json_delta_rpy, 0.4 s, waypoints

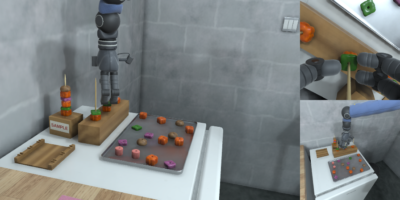R 852 -229 97, 0 0 -100, -38 93 0, 22, tips 0 -25 159, 15 20 160, -15 19 160. Base. Camera 625 708 419, 8 -95 -31, -99 -11 6

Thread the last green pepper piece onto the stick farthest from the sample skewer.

{"arm": {"position": {"x": -1.7, "y": 0.4, "z": 109.3}, "rotation": {"roll": 0.2, "pitch": 0.1, "yaw": 9.9}, "grip": 0.22, "thumb": {"thumb_x": 0.0, "thumb_y": -4.1, "thumb_z": 0.0}, "index": {"index_x": 0.0, "index_y": 7.6, "index_z": 0.0}, "middle": {"middle_x": 0.0, "middle_y": 7.7, "middle_z": 0.0}}}
